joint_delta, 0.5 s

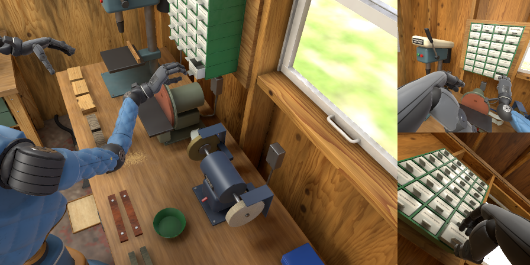R joints 43 5 -23 55 86 62 -82, 716 -334 420, 68 -68 -27, 19 -19 96, 28, tips 17 25 124, 26 69 125, 6 69 124, -15 69 121. L joints 44 23 -24 115 51 -74 56, 519 57 514, 5 -75 -66, -98 8 -16, 96, tips 17 13 122, 29 -106 124, 6 -107 125, -18 -107 121. Torso joints 658. Camera -296 -744 1239, 65 21 -73, 33 -94 3

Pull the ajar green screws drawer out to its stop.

R540508498417488487558501t500500500i500500500m500500500r500500500
